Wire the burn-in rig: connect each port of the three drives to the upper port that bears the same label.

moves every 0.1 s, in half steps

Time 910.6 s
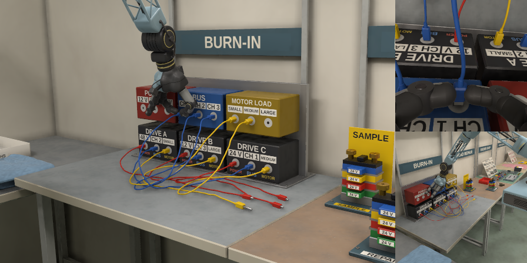C512 R483576673519592533421494561008t500482657i530616664m500514659r470625656e427425587

R511498509502494500500
R509500507
R505500505500498500500
R505500505
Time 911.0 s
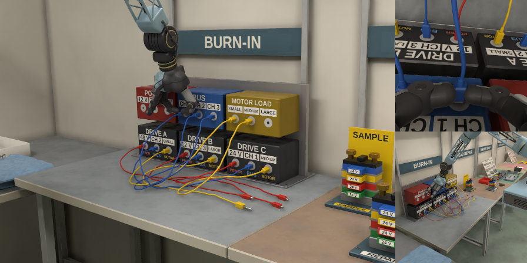C512 R484576674518592534420494559008t500482657i530616664m500514659r470625656e429426585

hold
Rt500513492i500503497m500479487
R502500502t500505498i500501499m500492497
R498500498t500499500i500501500m500499500r500501500e495496505
R493502493497500505500m500501500
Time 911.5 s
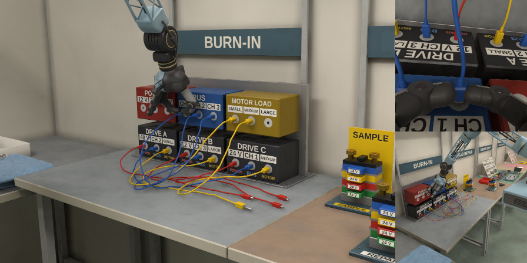C512 R484576674518592534420493559009t500482658i530615666m500514660r470625656e428426585

R488502488493500507500t500499500i500502499
R486506484493502509500t500499499m500501499
R486510484495502509500t500497499m500503499
Rt500496500
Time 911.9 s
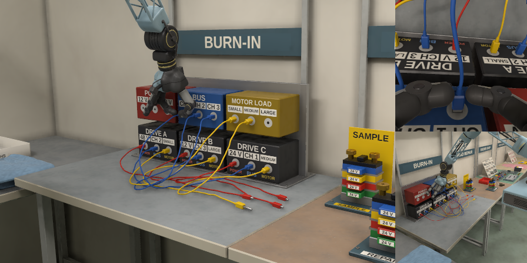C512 R481577671513594530420492560012t500480657i530616665m500516659r470626656e429426584

R497504496t500498500i500504497m500503500r500500501
Ri500507494m500502501
Ri500506495r500499501
Rt500503501i500507494m500500501
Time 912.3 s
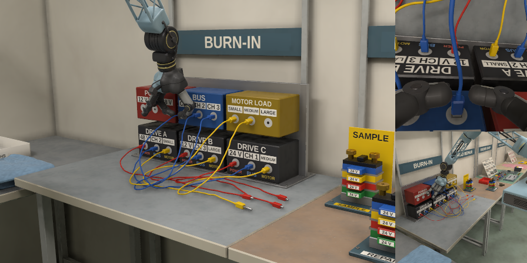C512 R481578671512595530420491560017t500478657i530619662m500519659r470625657e429426584

Rt500506501m500496501
hold
Rt500505500i500502498m500495500
Rt500504500m500495500
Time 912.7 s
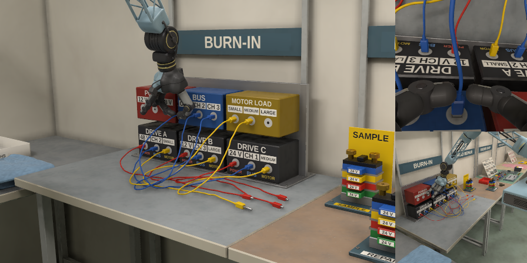C512 R481578671512595530420491560008t500483658i530624658m500515660r470624658e429426584

Rt500503500m500495500
Rt500504500m500495500
Rt500501500m500494500
Rt500500499m500498499
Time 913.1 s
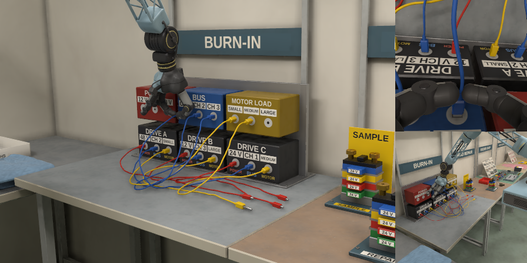C512 R481578671512595530421491560002t500486659i530622659m500511661r470624658e429426584

Rt500508495i500501499m500487492r500498501
Rt500515490i500497502m500477484r500495504
Rt500520487i500493505m500471478r500492507
R502498502i500492506r500493505
